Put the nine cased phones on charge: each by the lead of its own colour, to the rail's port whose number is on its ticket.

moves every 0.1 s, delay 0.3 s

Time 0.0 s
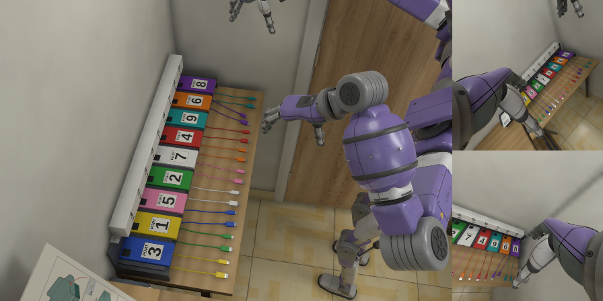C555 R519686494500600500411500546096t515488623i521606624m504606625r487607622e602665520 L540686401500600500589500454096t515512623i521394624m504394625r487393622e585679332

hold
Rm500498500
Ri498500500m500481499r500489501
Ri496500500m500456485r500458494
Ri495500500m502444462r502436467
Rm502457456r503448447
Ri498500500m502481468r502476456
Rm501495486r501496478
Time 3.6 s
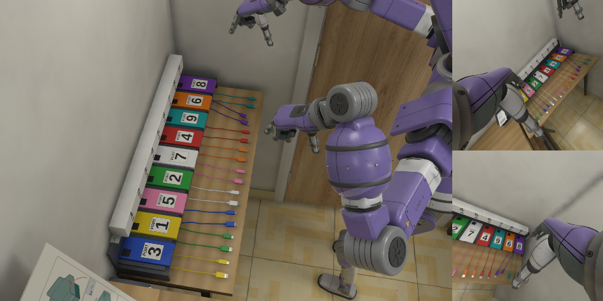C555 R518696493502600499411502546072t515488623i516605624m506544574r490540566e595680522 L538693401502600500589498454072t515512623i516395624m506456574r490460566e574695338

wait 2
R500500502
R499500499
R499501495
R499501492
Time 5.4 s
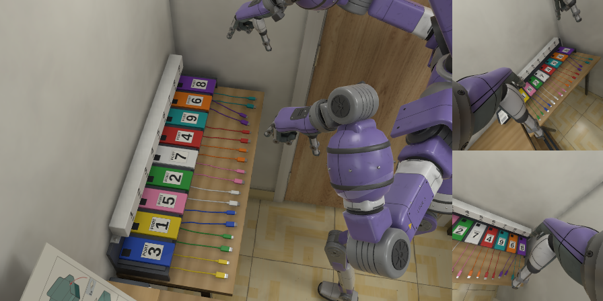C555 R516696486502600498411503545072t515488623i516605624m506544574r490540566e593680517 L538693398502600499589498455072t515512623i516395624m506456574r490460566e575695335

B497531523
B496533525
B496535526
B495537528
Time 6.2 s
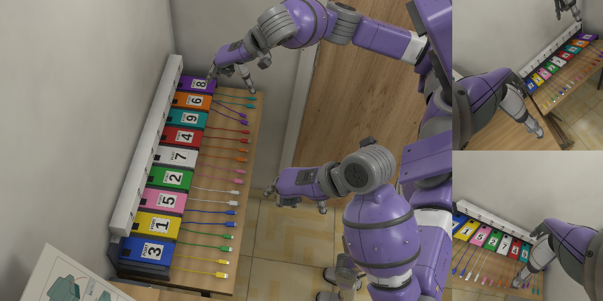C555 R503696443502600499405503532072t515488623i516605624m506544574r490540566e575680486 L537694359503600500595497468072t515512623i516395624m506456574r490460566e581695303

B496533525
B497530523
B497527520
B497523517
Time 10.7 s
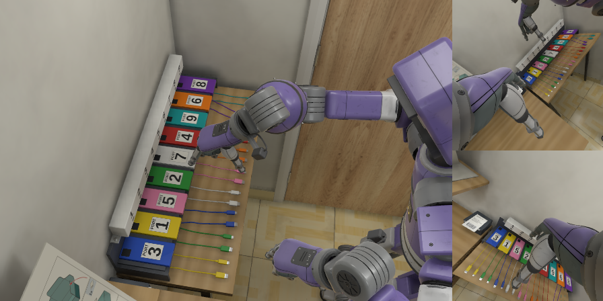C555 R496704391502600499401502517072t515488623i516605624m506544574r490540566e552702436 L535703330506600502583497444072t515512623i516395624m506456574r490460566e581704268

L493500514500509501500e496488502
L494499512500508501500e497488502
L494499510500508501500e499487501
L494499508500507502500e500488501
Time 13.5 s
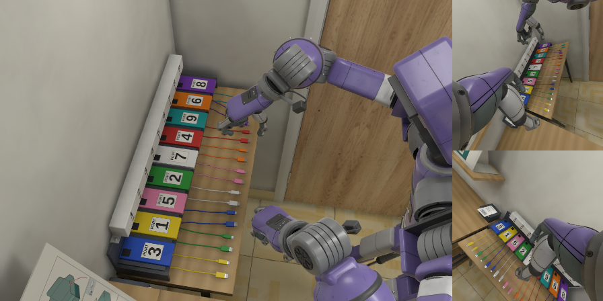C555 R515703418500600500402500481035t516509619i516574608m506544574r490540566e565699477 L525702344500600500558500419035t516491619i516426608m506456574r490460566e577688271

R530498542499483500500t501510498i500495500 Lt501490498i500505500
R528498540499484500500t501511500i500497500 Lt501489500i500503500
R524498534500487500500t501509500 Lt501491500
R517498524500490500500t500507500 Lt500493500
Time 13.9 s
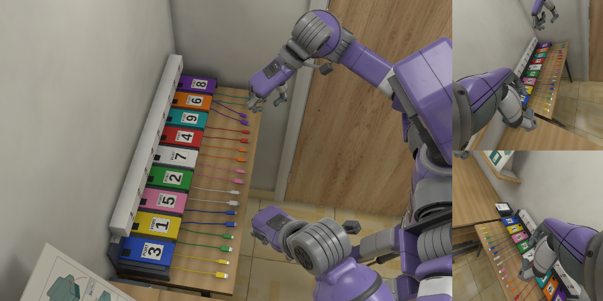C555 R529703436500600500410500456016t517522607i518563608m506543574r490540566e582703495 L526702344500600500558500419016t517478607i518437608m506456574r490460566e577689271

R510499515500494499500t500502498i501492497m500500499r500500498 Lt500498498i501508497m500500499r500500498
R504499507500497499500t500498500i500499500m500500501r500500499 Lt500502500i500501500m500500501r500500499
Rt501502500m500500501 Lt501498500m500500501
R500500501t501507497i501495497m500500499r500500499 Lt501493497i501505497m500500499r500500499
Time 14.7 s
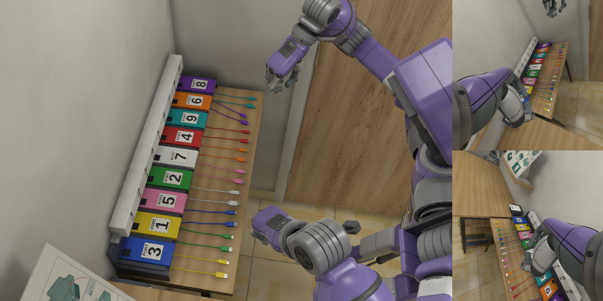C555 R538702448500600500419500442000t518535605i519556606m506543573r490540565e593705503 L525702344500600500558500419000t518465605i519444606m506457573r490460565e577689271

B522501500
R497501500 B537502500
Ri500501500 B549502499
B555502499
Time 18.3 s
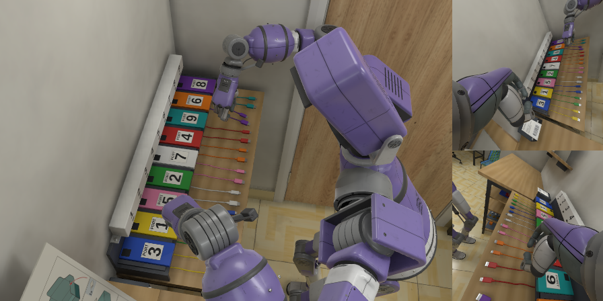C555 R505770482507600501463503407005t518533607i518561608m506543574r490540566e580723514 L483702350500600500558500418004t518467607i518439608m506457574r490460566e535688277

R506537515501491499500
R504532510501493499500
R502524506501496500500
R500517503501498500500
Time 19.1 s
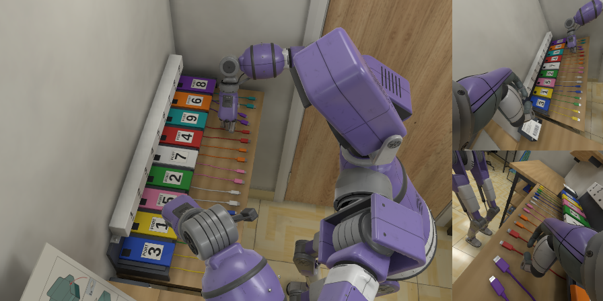C555 R508796492509600504483505402005t518533607i518561608m506543574r490540566e576733510 L483702350500600500558500418004t518467607i518439608m506457574r490460566e535688277

hold
R501501500500498500500
R502502499500496501500
R504506498500493501500
R506509497500490501500
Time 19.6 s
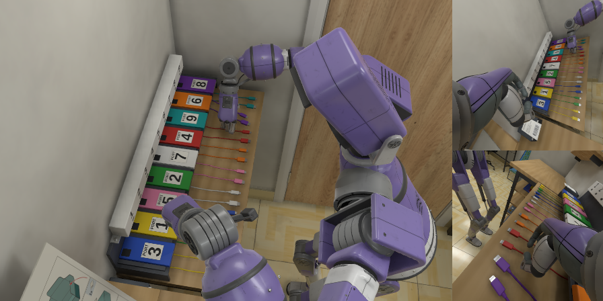C555 R508797492509600504483505402005t518533607i518561608m506543574r490540566e575733510 L483702350500600500558500418004t518467607i518439608m506457574r490460566e535688277

R505511498500492501500
R503511499500495500500
R504508499
R506504499
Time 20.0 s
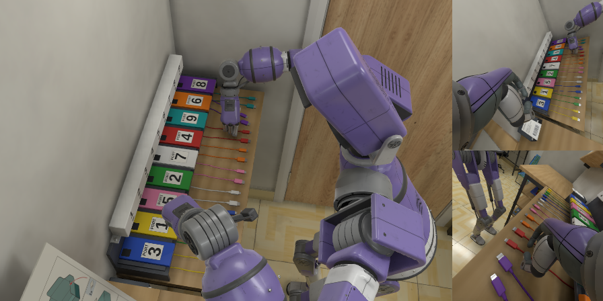C555 R510800491507600505495505400005t518533607i518561608m506543574r490540566e575734510 L483702350500600500558500418004t518467607i518439608m506457574r490460566e535688277

R508502499
R508501499
hold
R501501500
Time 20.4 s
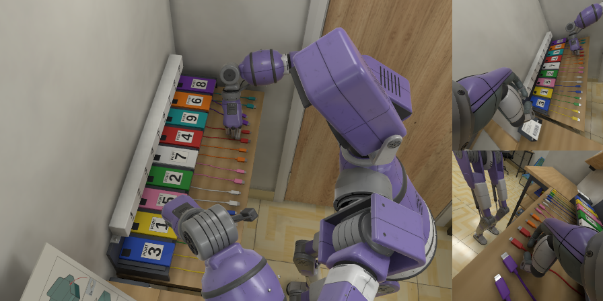C555 R512802491507600505497505400005t518533607i518561608m506543574r490540566e575736509 L483702350500600500558500418004t518467607i518439608m506457574r490460566e535688277

hold
hold
hold
R500501500
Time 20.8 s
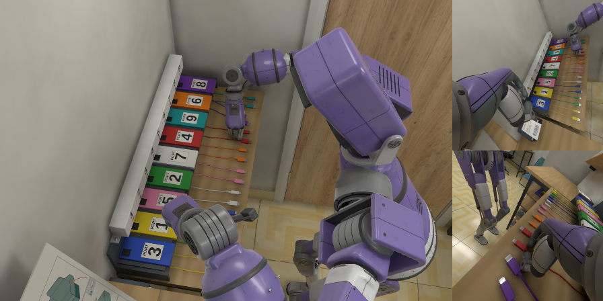C555 R514803490507600505497505400005t518533607i518561608m506543574r490540566e577735510 L483702350500600500558500418004t518467607i518439608m506457574r490460566e535688277

R500502500
R500503500
Rt499500500
R501503501
Ri499500501
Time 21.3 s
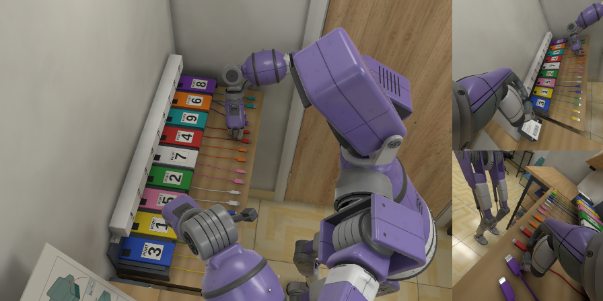C555 R514803490507600505497505400004t518533607i518561607m506543574r490540566e577735510 L483702350500600500558500418004t518467607i518439608m506457574r490460566e535688277

hold
Ri499500502
Ri499501502
hold
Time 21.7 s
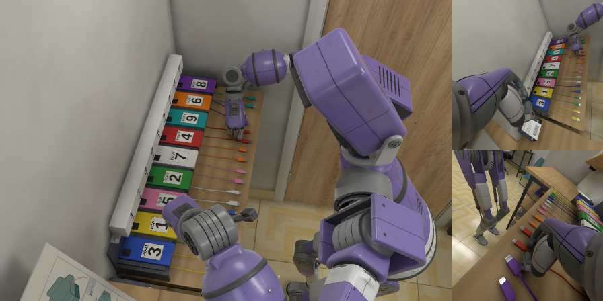C555 R514803490507600505497505400004t517533606i518561607m506543574r490540566e577735510 L483702350500600500558500418004t518467607i518439608m506457574r490460566e535688277

Ri499501502
Rt500505500i500496501
hold
R500502501
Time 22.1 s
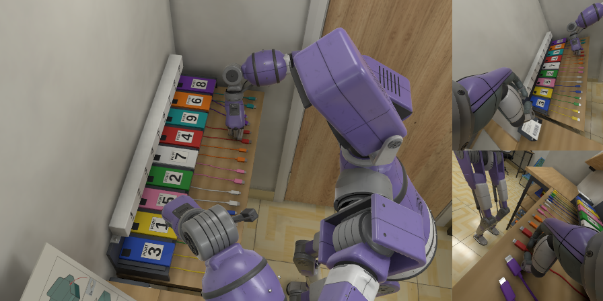C555 R514803490507600504497505400004t517533607i518560607m506543574r490540566e577735510 L483702350500600500558500418004t518467607i518439608m506457574r490460566e535688277

Rt501502500i501496501
Ri500496501
Rt500501500i500496501
Rt500498499i499500500
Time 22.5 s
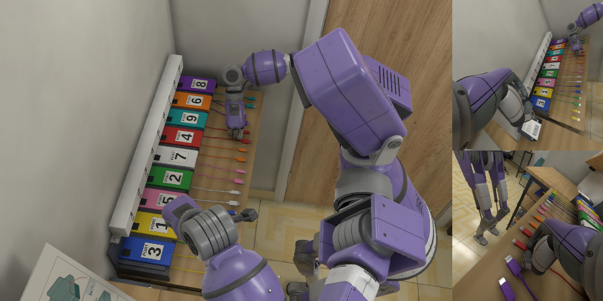C555 R514803490507600505497505400000t517538607i518557607m506543574r490540566e577735510 L483702350500600500558500418004t518467607i518439608m506457574r490460566e535688277

Rt500502498i500496498m500500499r500500499
R500502501t501504498i501495498m500500497r500500497
hold
Rm500500497r500500497
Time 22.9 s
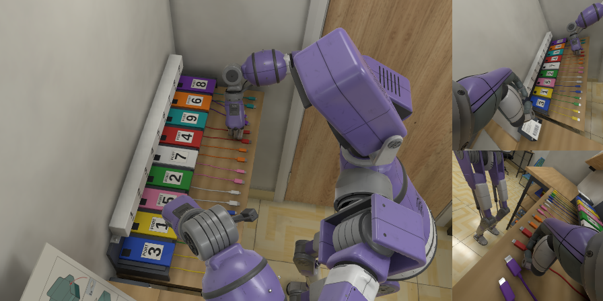C555 R514803490507600505497505400000t517537606i519554607m506543574r490540566e577735510 L483702350500600500558500418004t518467607i518439608m506457574r490460566e535688277

Rm500500497r500500497
hold
R501502501m500501498r500501498
hold
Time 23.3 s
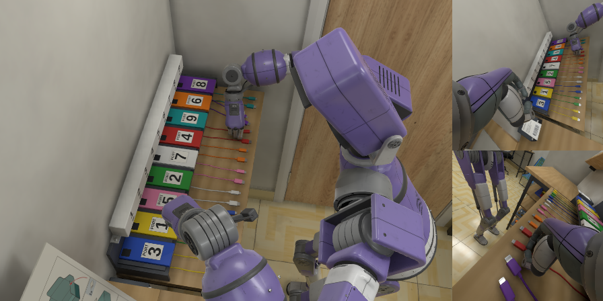C555 R514803490507600505497505400000t518538606i519553607m506543571r490540563e577735510 L483702350500600500558500418004t518467607i518439608m506457574r490460566e535688277

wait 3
R500500500
R501500500
R501496501
R501491500500501500500m500500499
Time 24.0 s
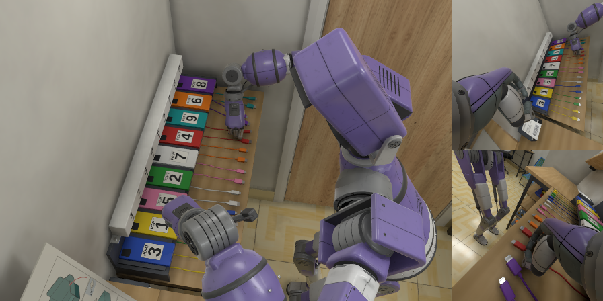C555 R514803490507600505497505400000t518538606i519553607m506544568r490541560e577735510 L483702350500600500558500418004t518467607i518439608m506457574r490460566e535688277

R499484499500503501500t500504498m500500498r500501499
R499480498500507501500t500503498
R498477497500514501500
R497475495500521501500r500500499
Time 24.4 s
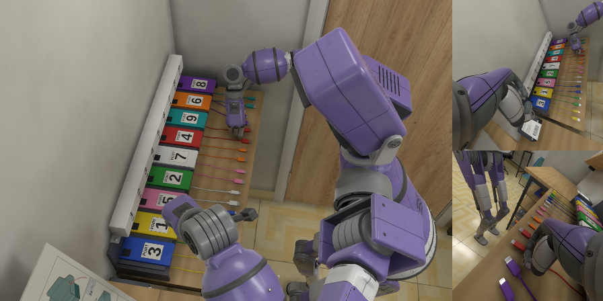C555 R514800490507600505496505400000t518538606i519553608m506544568r490541560e578734510 L483702350500600500558500418004t518467607i518439608m506457574r490460566e535688277

R495473493500526501500
R495474493500529501500t500504498
R495474493500531502500i501496498m500500499r500500499
R495473492500532502500t501505497m500500498r500501498
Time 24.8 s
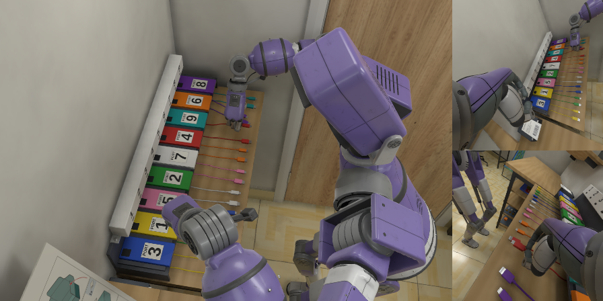C555 R513790489506600504472506404000t518538606i519553608m506544566r490542559e583727513 L483702350500600500558500418004t518467607i518439608m506457574r490460566e535688277

R494477492500531502500t501506497i501495497m500501497
R492480493501532502500t501507497i501494497r500501498
R491486493501532501500t501508496i501493496
R488491493501532500500
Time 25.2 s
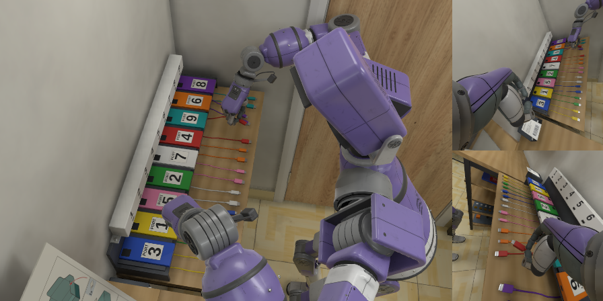C555 R510777485505600502428505431000t518538606i520553608m506545564r490543557e593710517 L483702350500600500558500418004t518467607i518439608m506457574r490460566e535688277

R486496493501532500500
R485499493501532501500
R485500494502532501500
R485499494502532501500
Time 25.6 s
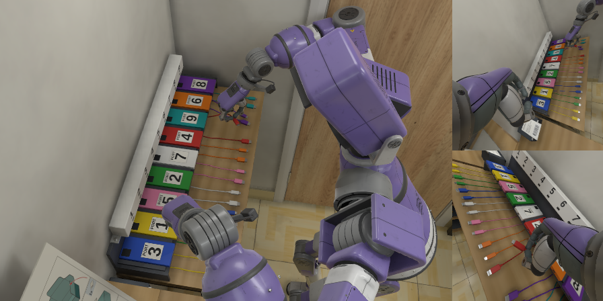C555 R505773482506600502404506472000t518538606i520553608m506545563r490543556e593710517 L483702350500600500558500418004t518467607i518439608m506457574r490460566e535688277

R486499494502533501500e474538490
R487500494502532500500
R489502493502532499500
R492504492502531499500
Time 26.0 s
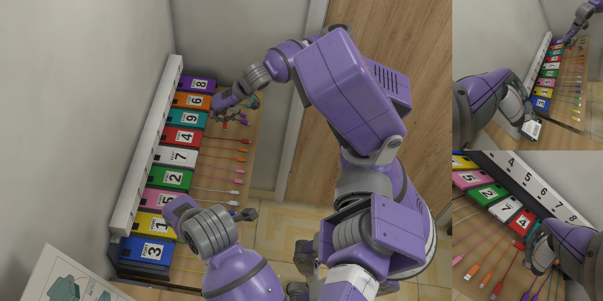C555 R499773479505600502402505519000t518538606i520553608m506545563r490543556e585724514 L483702350500600500558500418004t518467607i518439608m506457574r490460566e535688277

R496506492502532499500
R499509492502531498500
R503512492501528498500
R504512492501524498500e480509486
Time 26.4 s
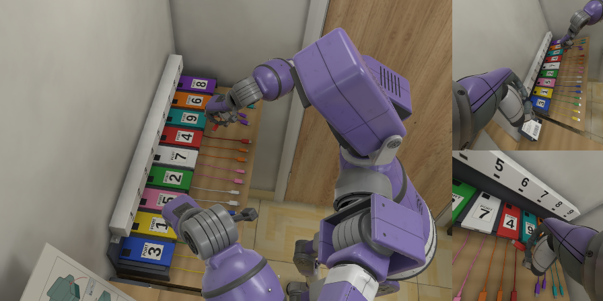C555 R495774476506600501421504562000t518538606i520553608m506545563r490543556e571740506 L483702350500600500558500418004t518467607i518439608m506457574r490460566e534688277

R505512491501522498500t500506497i500494497m500500499e475481501
R505512492501523498500e469461509
R507513494500525498500t501507496i501493496e469460507
R506513494500527499500t501508496e470468499
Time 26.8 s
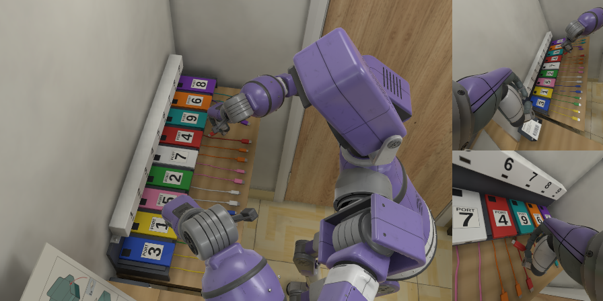C555 R496778473508600499447505585000t518538606i520553608m506545563r490543556e563745500 L483702350500600500558500418004t518467607i518439608m506457574r490460566e534688277

R505514494500528498500e473478493
R501513495500525498500e478488490
R497513497500522499500i500492495e483497489
R493510499500517500500e486499490
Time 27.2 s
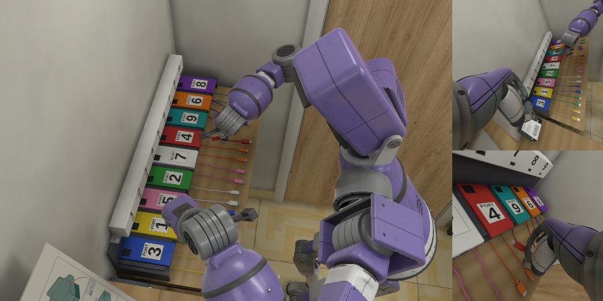C555 R499785469510599496488505599000t517538607i521553609m506545562r490543556e547728501 L483702350500600500558500418004t518467607i518439608m506457574r490460566e535688277

R490508500500512500500e488496492
R491505501500508500500t502507496i499494496e490494494
R494503501500505500500t501504498i498496498m500500501e494494497
R497502500m500499502r500499501e496495499
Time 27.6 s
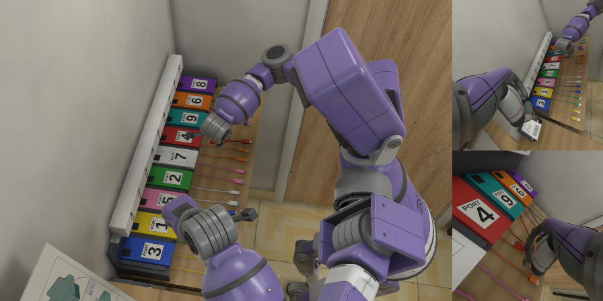C555 R497789469509599494513505599000t517538607i521552608m506545562r490543556e542727498 L483702350500600500558500418004t518467607i518439608m506457574r490460566e535688277

Rr500499502e498495500
Rm500499502
Rm500500502
hold
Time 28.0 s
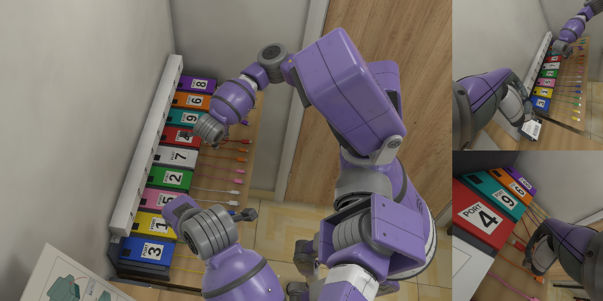C555 R495790469509599494519505598000t517538607i519552608m507544564r490542557e539724496 L483702350500600500558500418004t518467607i518439608m506457574r490460566e535688277

hold
hold
R499500502
R498501503502500499500e496495499
R498502503503500499500e494493497
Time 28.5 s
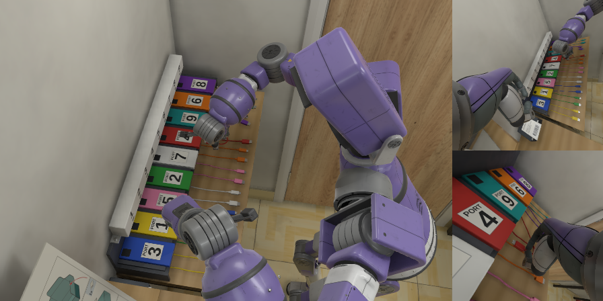C555 R495790469509599494519505598000t517538607i519552608m507544566r490542558e539724496 L483702350500600500558500418004t518467607i518439608m506457574r490460566e535688277

R497502502503500500500e495494497
R497501503502500500500
R498502503502500499500
R497501502
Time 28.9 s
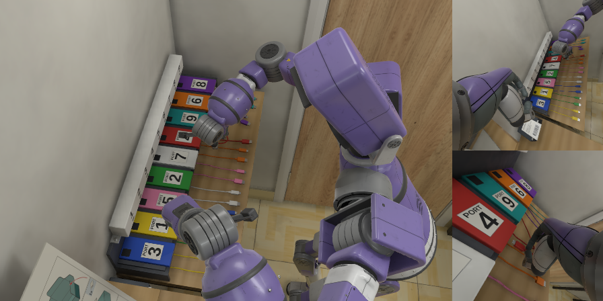C555 R494791470510599496519502598000t517538607i519552608m507544566r490542558e537722495 L483702350500600500558500418004t518467607i518439608m506457574r490460566e535688277

R497500501501500500500
R498499500
R499497499e497494499
R499496498e496491499
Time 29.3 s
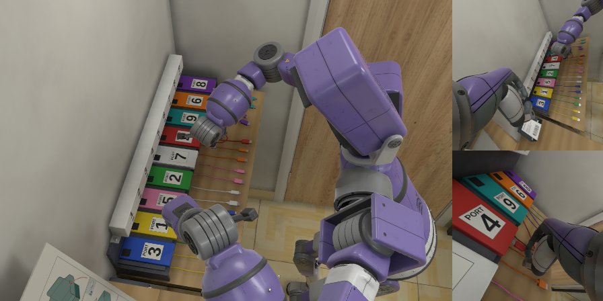C555 R493791471511599499519499598000t517538607i519552608m507544566r490542558e536722494 L483702350500600500558500418004t518467607i518439608m506457574r490460566e535688277

R500496497e496492499
R500498498e497496499
R500501500
R499503502
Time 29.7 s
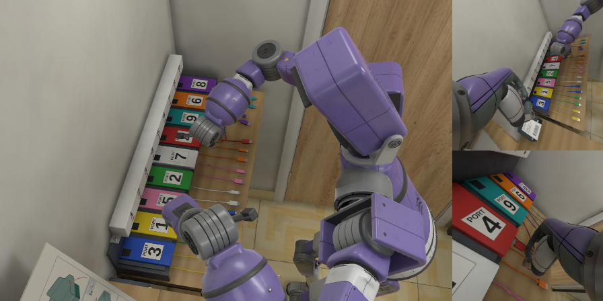C555 R493790470510599499519499598000t517538607i519552608m507544566r490542558e534719494 L483702350500600500558500418004t518467607i518439608m506457574r490460566e535688277

R499503502
hold
R499499500
hold
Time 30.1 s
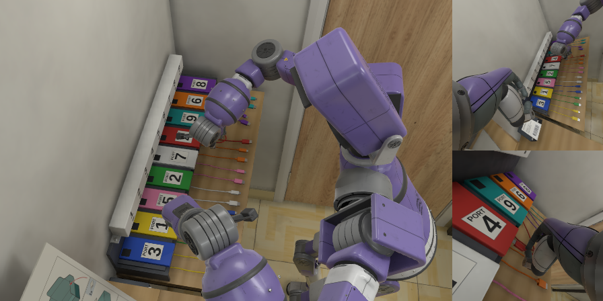C555 R492791471510599499519499598000t517538607i519552608m507544566r490542558e534719494 L483702350500600500558500418004t518467607i518439608m506457574r490460566e535688277

R498499500
R498499499500501499500
R498497498499503497500t502505497i501496497e494495495
R497496498499504495500t502506497i501495497m500500499
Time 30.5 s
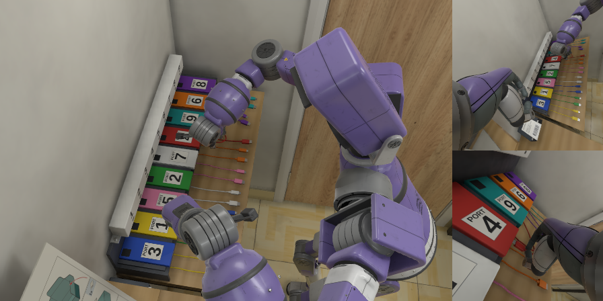C555 R492791471511599499519499598000t516538607i519552608m507544566r490542558e534719494 L483702350500600500558500418004t518467607i518439608m506457574r490460566e535688277

R497496499499504495500i501494496r500500499e493493494
R498497499499504495500t502507496m500501498e493492494
R498496499499504496500t502508495i502493495r500501498
R498497500499503497500t502509495i502492495
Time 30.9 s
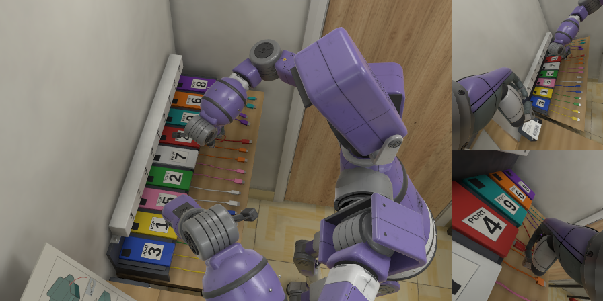C555 R492789470516599497524499597000t517538607i519552609m507544565r490542558e532717491 L483702350500600500558500418004t518467607i518439608m506457574r490460566e535688277

Rm500500499
hold
hold
R497500499
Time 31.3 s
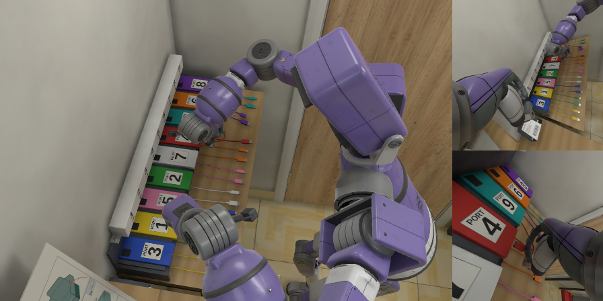C555 R492788470521598495527499596000t517538607i523552609m507545564r490543556e530716490 L483702350500600500558500418004t518467607i518439608m506457574r490460566e535688277

hold
R496500498t502513492i497489492e496495497
R494500498501499500500t503515491i498487491e494493495
R493499499i499487490e494493495
